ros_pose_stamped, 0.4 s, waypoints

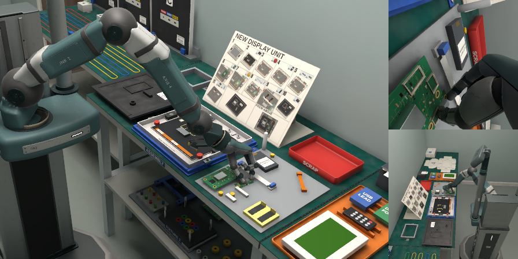R 508 488 21, 58 -3 -81, 6 100 0, 7, tips 14 31 124, 16 63 126, 6 44 74. Base. Camera 1272 -374 900, -65 54 -53, 62 78 4
pose: {position: {x: 0.5079, y: 0.4878, z: 0.0212}, orientation: {x: 0.029, y: 0.951, z: -0.008, w: 0.307}}
gripper: {position: 0.0067}
thumb: {thumb_x: 0.0143, thumb_y: 0.0315, thumb_z: 0.1244}
index: {index_x: 0.0156, index_y: 0.0627, index_z: 0.1256}
middle: {middle_x: 0.0062, middle_y: 0.0436, middle_z: 0.0741}
base: {forward: 0.0000, left: 0.0000, turn_left: 0.000}

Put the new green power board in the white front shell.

pose: {position: {x: 0.5089, y: 0.4883, z: 0.0328}, orientation: {x: 0.029, y: 0.951, z: -0.009, w: 0.307}}
gripper: {position: 0.0000}
thumb: {thumb_x: 0.0154, thumb_y: 0.0359, thumb_z: 0.1229}
index: {index_x: 0.0166, index_y: 0.0546, index_z: 0.1237}
middle: {middle_x: 0.0063, middle_y: 0.0437, middle_z: 0.0694}
base: {forward: -0.0002, left: 0.0000, turn_left: 0.001}
